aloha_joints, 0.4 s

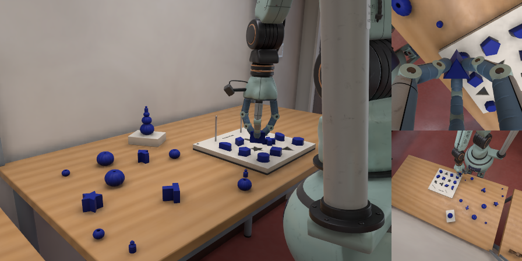R joints 22 4 144 9 25 30, 245 -101 113, 0 2 -100, 50 -87 -1, 18, tips 0 -17 146, 14 8 146, -16 9 146. Torso joints 276. Base. Camera -219 616 365, 67 -69 -29, -72 -70 0
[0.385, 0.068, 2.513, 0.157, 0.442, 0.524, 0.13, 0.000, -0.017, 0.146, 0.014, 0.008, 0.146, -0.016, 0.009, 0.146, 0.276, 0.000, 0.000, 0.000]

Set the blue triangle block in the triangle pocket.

[0.664, 0.201, 2.380, 0.196, 0.461, 0.213, 0.02, 0.000, -0.009, 0.143, 0.004, 0.002, 0.141, -0.006, 0.003, 0.141, 0.276, 0.000, 0.000, 0.000]
